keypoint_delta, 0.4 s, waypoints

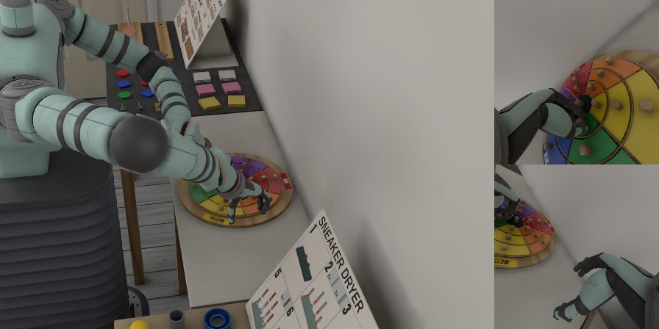R 25 917 1017, 0 100 0, 85 0 52, 66, tips 13 0 105, 20 79 106, 5 78 106. L -44 1017 1254, -2 100 2, -85 0 -53, 6, tips 12 -30 105, 20 -48 105, 5 -51 106. Base. Camera 1051, 2 61 79, 100 -3 0

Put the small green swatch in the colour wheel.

R499500500505500503498499497t500500500i500500500m500501500 L489502499510502498523498506t500504500i500495500m500495500 B500500500
